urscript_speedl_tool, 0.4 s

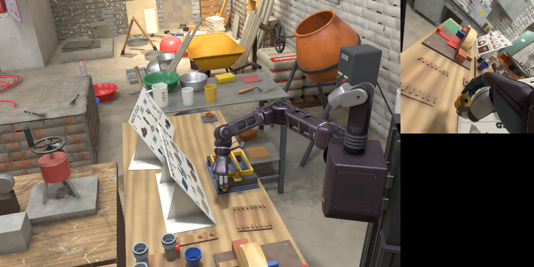R 45 906 1229, 0 100 0, -18 0 -98, 22, tips 13 21 104, 20 56 105, 6 56 105, -8 35 47, -18 35 43. Base. Camera 1031, -3 48 88, 100 6 0

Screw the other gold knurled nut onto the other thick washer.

speedl(in_tool([0.004, 0.005, -0.003, 0.01, 0.00, 0.00]), a=5)
rq_move(230)
set_thumb([0.000, 0.000, 0.000])
set_index([0.000, 0.000, 0.000])
set_middle([0.000, 0.000, 0.000])
set_ring([0.000, 0.000, 0.000])
set_little([0.000, 0.000, 0.000])
set_base([0.049, -0.077, -0.091])
